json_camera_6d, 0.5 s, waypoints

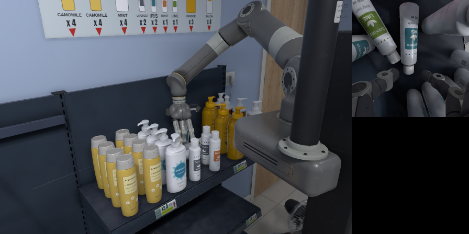R 23 104 1179, 5 97 23, 22 21 -95, 45, tips 0 -36 176, 30 122 159, 0 33 178, -30 124 158. Base. Camera 601, -3 -94 -33
{"arm": {"position": [0.023, 0.104, 1.179], "rotation": [0.974, -0.095, 0.206, 0.222, 0.213, -0.952], "gripper": 0.045, "thumb": [0.000, -0.036, 0.176], "index": [0.030, 0.122, 0.159], "middle": [0.000, 0.033, 0.178], "ring": [-0.030, 0.124, 0.158]}, "base": [0.000, 0.000, 0.000]}

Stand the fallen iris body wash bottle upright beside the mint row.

{"arm": {"position": [0.001, 0.134, 1.183], "rotation": [0.966, -0.112, 0.232, 0.253, 0.258, -0.932], "gripper": 0.045, "thumb": [0.000, -0.036, 0.176], "index": [0.030, 0.126, 0.156], "middle": [0.000, 0.033, 0.178], "ring": [-0.030, 0.125, 0.157]}, "base": [0.000, 0.000, 0.000]}
